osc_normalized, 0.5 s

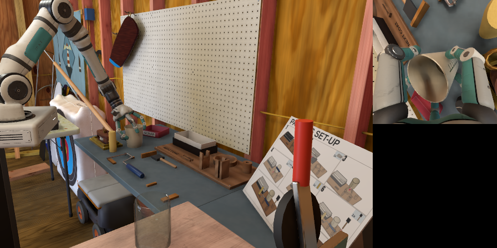R 494 251 67, 47 -31 -83, -23 86 -45, 92, tips 0 -58 147, 45 -15 147, 33 45 147, -28 39 147, -52 -17 147. Base. Camera 462 -1102 480, 20 94 -26, 98 -21 2

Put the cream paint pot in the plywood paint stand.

[-0.002, 0.001, 0.008, 0.000, 0.000, 0.000, 0.06, 0.000, 0.031, -0.006, -0.047, 0.013, -0.013, -0.033, -0.045, -0.011, 0.030, -0.047, -0.020, 0.044, 0.016, -0.010, 0.000, 0.000, 0.000]
